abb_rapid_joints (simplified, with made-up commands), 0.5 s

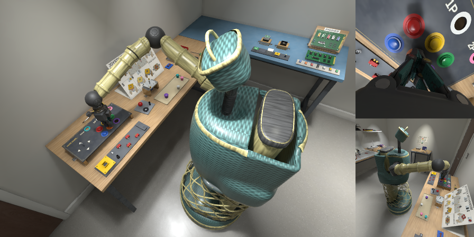R joints 115 17 61 96 113 68 -131, 733 70 76, 0 1 -100, 33 -94 -1, 0. Torso joints 522. Base. Camera 28 513 980, 27 -55 -79, -93 -37 -5
MoveAbsJ [114.9,16.5,61.4,95.7,113.4,68.1,-130.7], v10, fine, tool0;
g_MoveTo 0.0;
Set_torso [522.4];
Set_base [0.0,0.0,0.0];

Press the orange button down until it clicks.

MoveAbsJ [115.8,17.1,61.6,96.2,114.3,68.8,-130.7], v10, fine, tool0;
g_MoveTo 37.0;
Set_torso [520.7];
